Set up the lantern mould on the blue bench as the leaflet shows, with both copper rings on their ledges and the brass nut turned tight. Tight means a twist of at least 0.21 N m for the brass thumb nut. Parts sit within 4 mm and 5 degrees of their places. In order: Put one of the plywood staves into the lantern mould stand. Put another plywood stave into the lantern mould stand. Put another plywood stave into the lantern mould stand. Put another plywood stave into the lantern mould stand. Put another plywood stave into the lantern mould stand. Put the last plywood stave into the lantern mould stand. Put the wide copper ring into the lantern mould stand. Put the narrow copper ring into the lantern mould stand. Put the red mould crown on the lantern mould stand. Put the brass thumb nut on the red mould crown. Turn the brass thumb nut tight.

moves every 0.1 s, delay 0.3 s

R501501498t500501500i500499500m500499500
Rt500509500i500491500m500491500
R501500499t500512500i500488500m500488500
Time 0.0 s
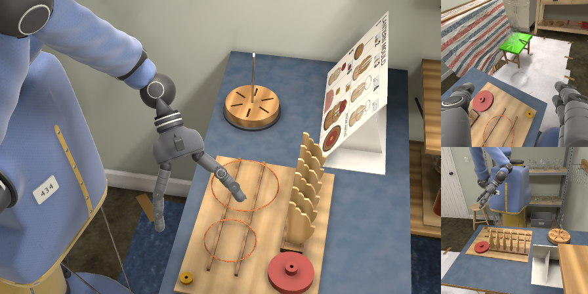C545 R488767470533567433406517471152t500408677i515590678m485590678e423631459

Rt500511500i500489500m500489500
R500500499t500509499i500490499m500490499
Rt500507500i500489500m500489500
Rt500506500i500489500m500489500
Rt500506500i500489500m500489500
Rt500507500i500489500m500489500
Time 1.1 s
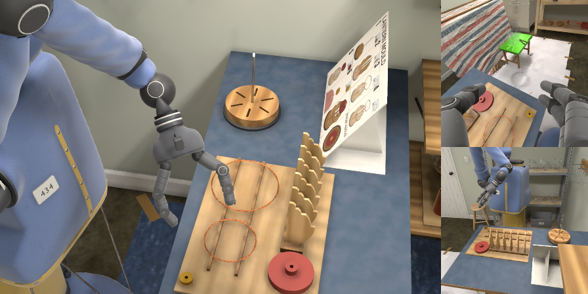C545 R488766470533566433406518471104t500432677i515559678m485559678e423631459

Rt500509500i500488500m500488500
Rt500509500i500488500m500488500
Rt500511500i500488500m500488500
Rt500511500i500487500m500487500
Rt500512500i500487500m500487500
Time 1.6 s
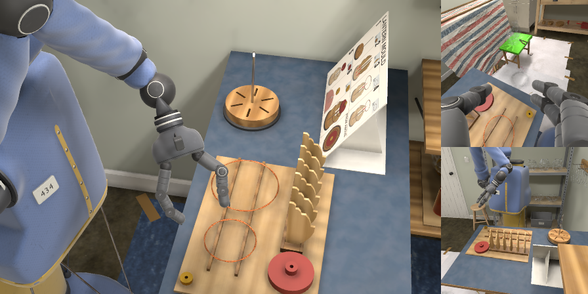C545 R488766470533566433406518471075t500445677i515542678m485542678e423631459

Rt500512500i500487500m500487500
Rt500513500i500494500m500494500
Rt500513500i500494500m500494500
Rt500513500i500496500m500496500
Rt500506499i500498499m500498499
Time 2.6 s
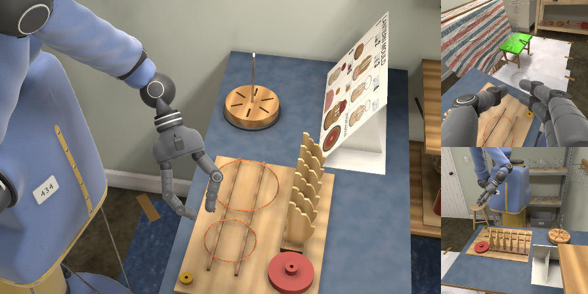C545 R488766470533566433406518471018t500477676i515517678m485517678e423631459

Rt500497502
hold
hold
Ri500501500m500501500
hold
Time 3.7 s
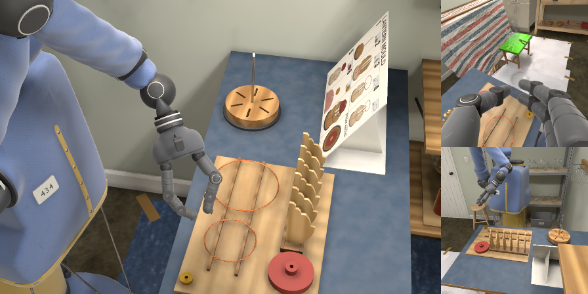C545 R488766470533566433406518471013t500481676i515517678m485517678e423631459

B498503501
B494509502
B488519505
B481528507
B476536510
B471544512
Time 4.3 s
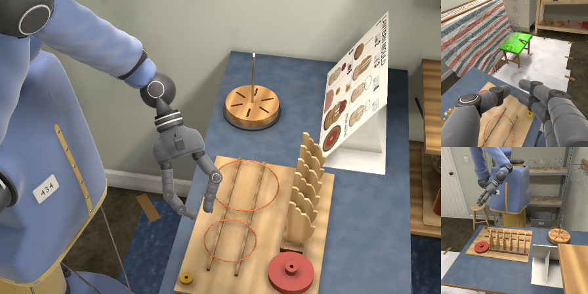C545 R488767471533567433406518470013t500481676i515517678m485517678e423631461

B467550513
B463554514
B462556515
B462558515
B462557515
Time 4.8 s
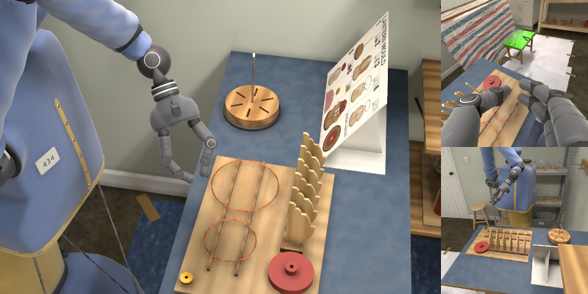C545 R485767500536567435407518467013t500481676i515517678m485517678e420631487

B463554514
B466550513
B471544512
B476537510
B482528507
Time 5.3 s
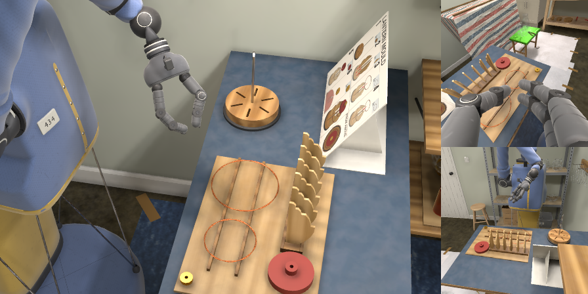C545 R479767540539566436409517462013t500481676i515517678m485517678e414631525

B487519505
B493509503
hold
hold
hold
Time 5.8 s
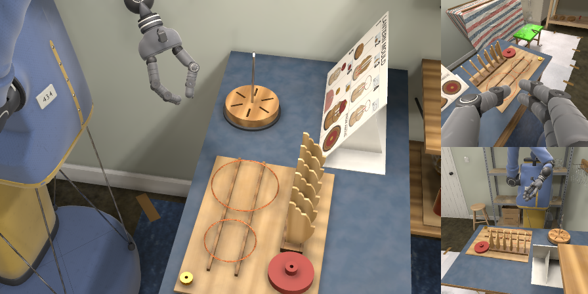C545 R474767565541566438410517459013t500481676i515517678m485517678e410631547

hold
hold
hold
hold
R510499499502504499500
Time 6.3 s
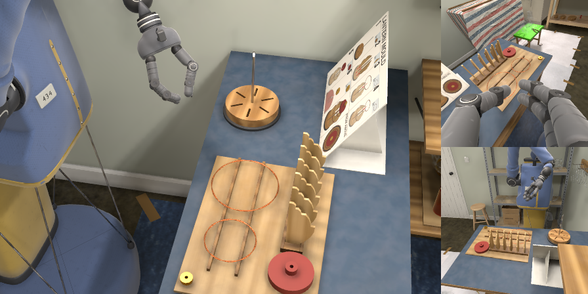C545 R474767565541567438411517459013t500481676i515517678m485517678e409631547

R521498498504509498500e502502505
R533498497506515497500e501502511
R539496497509520495500e512506505
R542496496511523494500e526511493
R542497494511524493500e530514488
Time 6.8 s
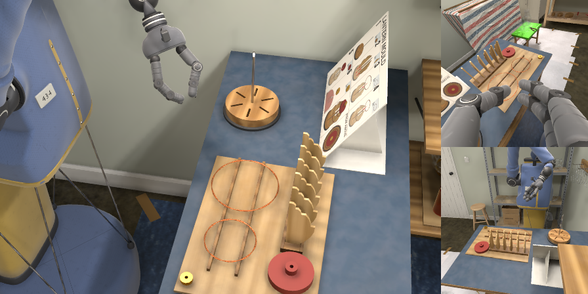C545 R478767564538568437408520465013t500481676i515517678m485517678e411631548

R540497494511525493500e530517487
R538497495511525493500e529517486
R537496495511525493500e528516485
R536497495511525493500e522513492
R535497495511525493500e517511497
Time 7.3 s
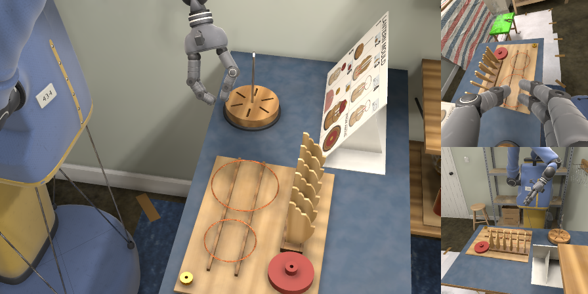C545 R499766561519577439405531510013t500481676i515517678m485517678e422637546

R534496496511525493500e519513491
R534497495511525493500e525517481
R535498493511525493500e527520476
R535499494511525493500e526522475
R535499495511525493500e524522475
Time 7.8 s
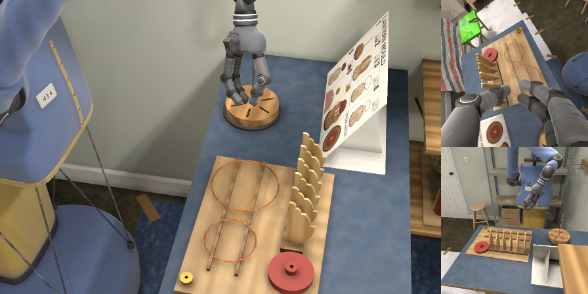C545 R518765559502587451425534557013t500481676i515517678m485517678e432644541

R535499494511525494500e519518481
R535500494511525494500e518517481
R537502494511525493500e521522474
R538505494511525493500e524528467
R537510494511523493500e524530467
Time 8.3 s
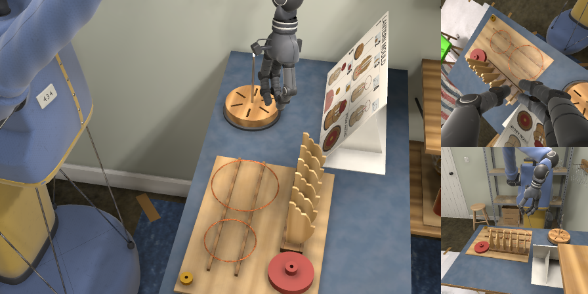C545 R537765555494596471464525590013t500481676i515517678m485517678e444654529

R533514495510520494500
R523519497508517495500
R513521499506513496500
R505519501504508497500
R501514501502504498500
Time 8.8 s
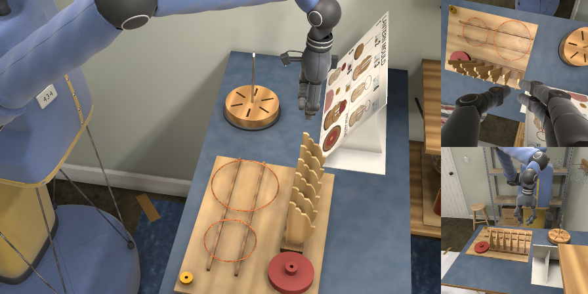C545 R556770552496600492507508599013t500481676i515517678m485517678e455666515

R499507502
hold
R499499502
R499499501
hold
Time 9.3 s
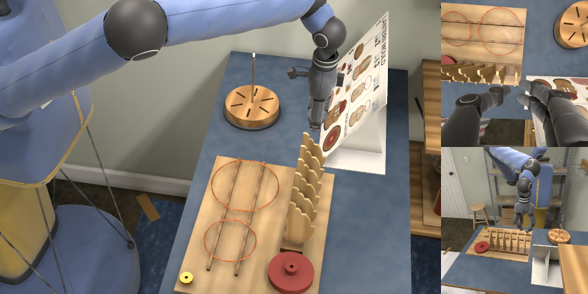C545 R560779552499600499522501598013t500481676i515517678m485517678e459674505

hold
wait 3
R499498503
R498497504
R498497504
hold
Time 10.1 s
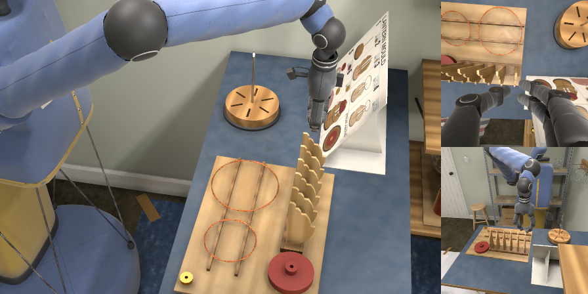C545 R560779552499600499521501598013t500481676i515517678m485517678e459674504

hold
R499507501
R498515502
R498520502
R499521502
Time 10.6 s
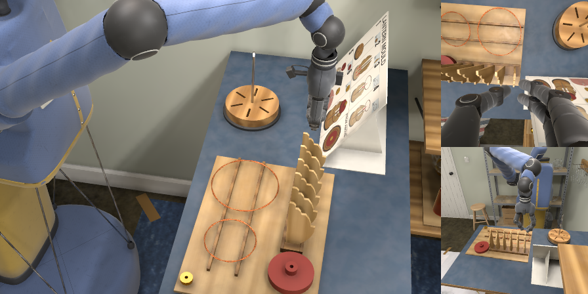C545 R560778552500600499521501598013t500481676i515517678m485517678e459674505

R499523502e508513495
R499523503e508513496
R500522504e508514497
R500521505
R500517504
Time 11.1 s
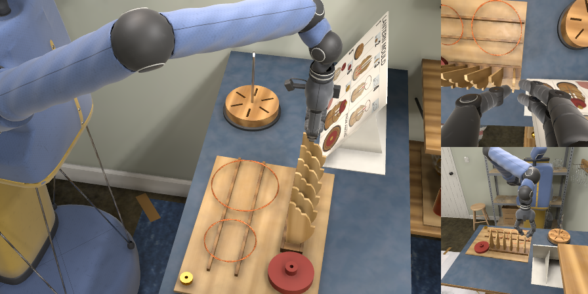C545 R559790553499600499521501598013t500481676i515517678m485517678e462679502

R499511503500500499500
R499506502
hold
hold
hold
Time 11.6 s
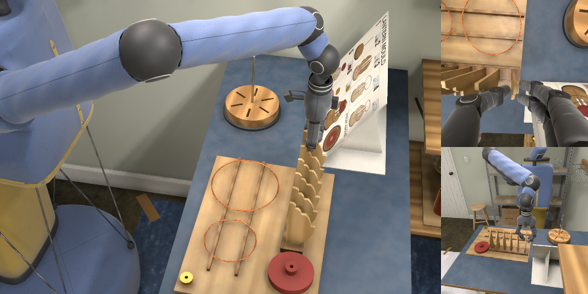C545 R560799554500600499521501598013t500481676i515517678m485517678e465684501

R499498501t500504500i500495500m500495500
R499497501
Rt500504500i500495500m500495500
R499497502t500504500i500495500m500495500
R499496502t500504500i500495500m500495500
R500493502t500499500i500494500m500494500
R500487502t500509496i500493497m500493497
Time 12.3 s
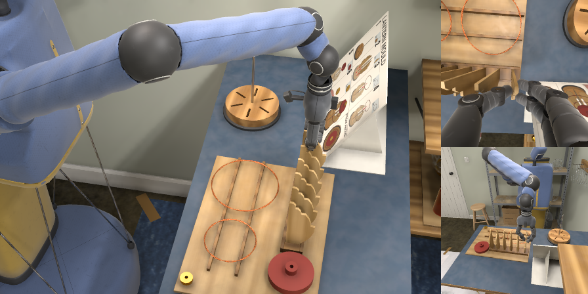C545 R560799554500600499521501598006t500485676i515513678m485513678e465684500

R499482503t500519491i500486493m500486493
R497477506500502500500t500528485i500482490m500482490
R494475511500503500500t500526486
R489476523501506500500t500526486i500481490m500481490e497491510
R482480537501510500500e498493510
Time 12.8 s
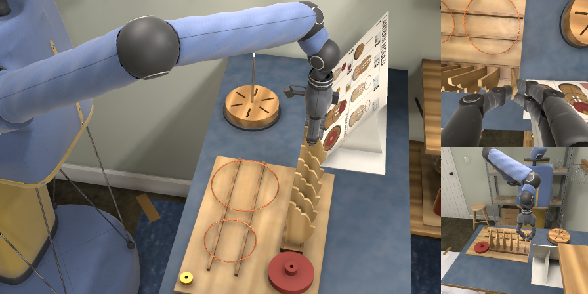C545 R560795555500600499522501598001t500486676i515509678m485509678e464682501

R477485548501513500500t500525487e501497510
R474488554502515499500e503501509
R473491556503516499500e505504509
R473493556503517499500e506505510
R474493556502517499500e507505513
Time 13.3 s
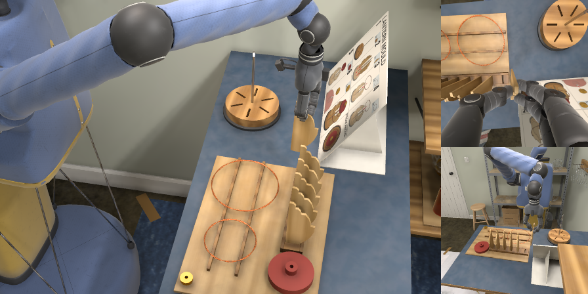C545 R553784569501600501535499594000t500487676i515509678m485509678e461677505

R473495555502516499500e508506516
R476499551502513499500e508507516
R479503543502510500500e509508515
R485510531502508500500e510511510
R490516520501505500500
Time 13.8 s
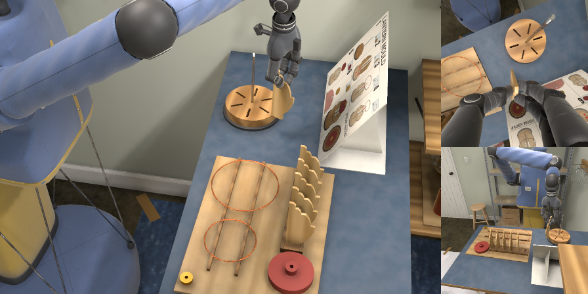C545 R540781598505600504561494579000t500487676i515509678m485509678e463678511

R495517510
R498513504501501500500
R499507501
hold
hold
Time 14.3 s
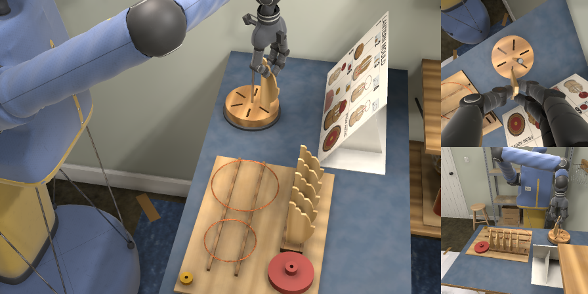C545 R533787612506600505570493571000t500487676i515509678m485509678e467682517

hold
R499501503
R498502504
R498502504
hold
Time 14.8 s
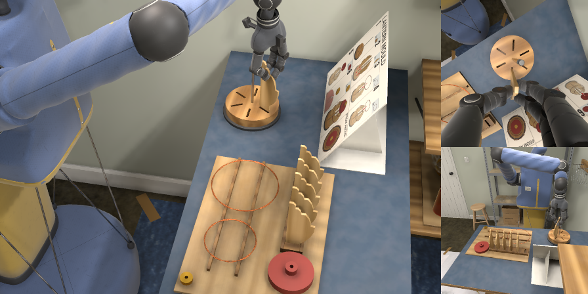C545 R533789612506600506571492570000t500487676i515509678m485509678e468684515

R499500501
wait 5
R499501501499500499500
R500503502
R500504502
R500504501
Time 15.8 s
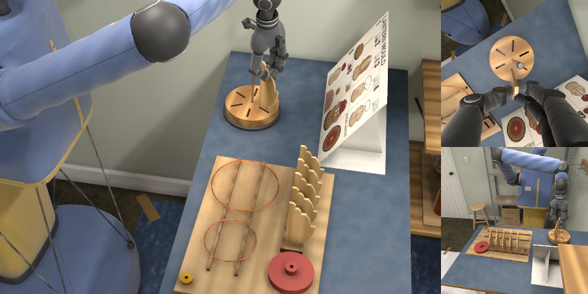C545 R532790613506600506571492570000t500487676i515509678m485509678e469684516

R499505501
R499505501
R499499501
hold
hold
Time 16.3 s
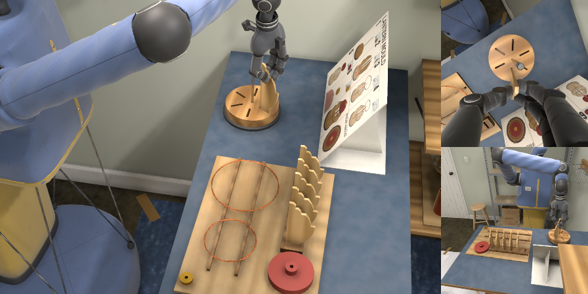C545 R533792613507600505571492570000t500488676i515509678m485509678e469685516

hold
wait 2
R499497501
R499495501
R499495501
hold
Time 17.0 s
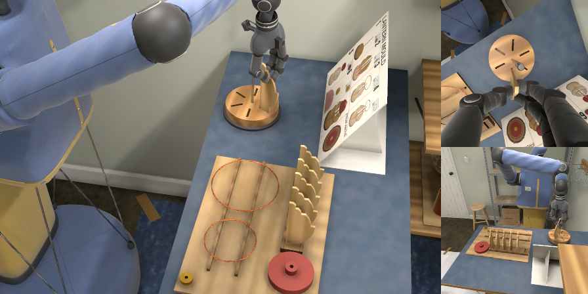C545 R533792613507600505571492570000t500488676i515510678m485510677e469685516

hold
hold
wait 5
R499500501500501500500
R499501501
R499503501
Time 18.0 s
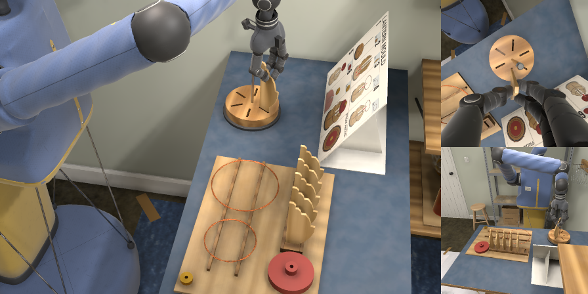C545 R532791613507600505571492570000t500488676i515510678m485510677e469685516

R499505501
R499505501
R499505501
R499504501
R499505501
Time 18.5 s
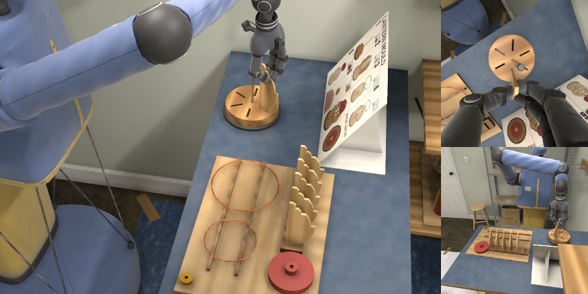C545 R532793613506600505571492570000t500488676i515510678m485510678e470686516

R499505501
R499505501
R500505501
R499505501
R499503501
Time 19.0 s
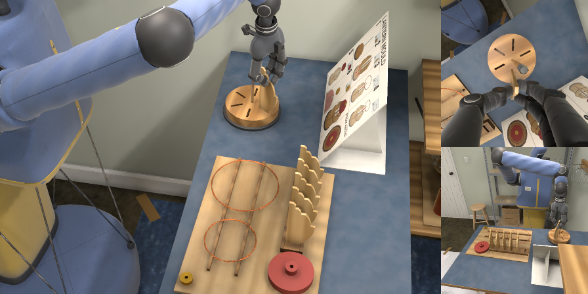C545 R532796613506600505571492570000t500488676i515510678m485510678e471688516

R499503500
hold
R500499501
hold
hold
hold
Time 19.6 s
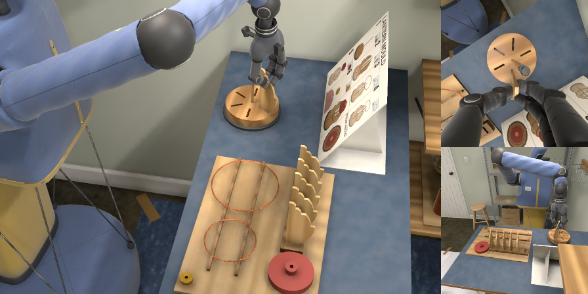C545 R532797613507600505571492570000t500488675i515510677m485510677e471689515

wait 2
Rt500523489i500482492m500482492
R499499501t500510496i500492497m500492497
R499498500t500499500i500501500m500501500
Rt500498500i500502500m500502500
R499498501t500497500i500503500m500503500
R499496502t500497499i500503499m500503499
R499486502i500503500
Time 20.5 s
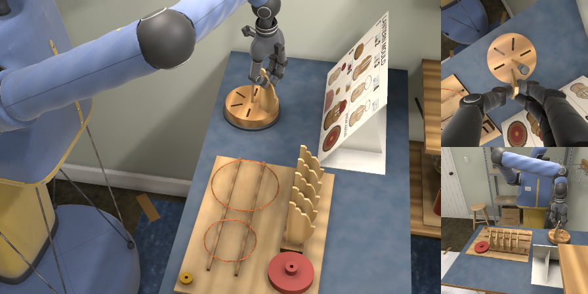C545 R532796613506600505571492570002t500486676i515511678m485511678e471689516

R499476501t500499500i500504500m500504500
R500467498501499498500t500499501
R501465492502497495500t500499501
R504470479503495487500e481483463
R507478468505494478500i500501500e474484443
